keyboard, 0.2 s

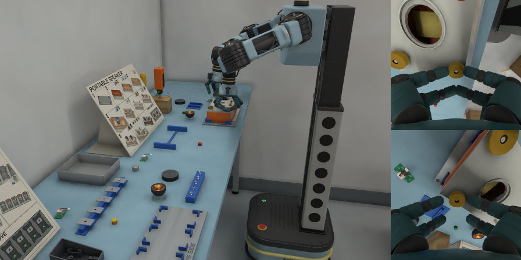R 96 532 1723, -12 99 -5, 45 1 -89, 35, tips 19 -26 110, 19 25 110, -19 25 109, -19 -25 109. L 142 535 1478, -2 99 -14, 99 0 -17, 19, tips 19 18 108, 19 -17 108, -19 -5 107, -19 6 108. Base. Camera 597, 0 39 92, 100 1 0

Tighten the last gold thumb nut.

R> d7 s6 q24 L> a8 w5 e24 x15
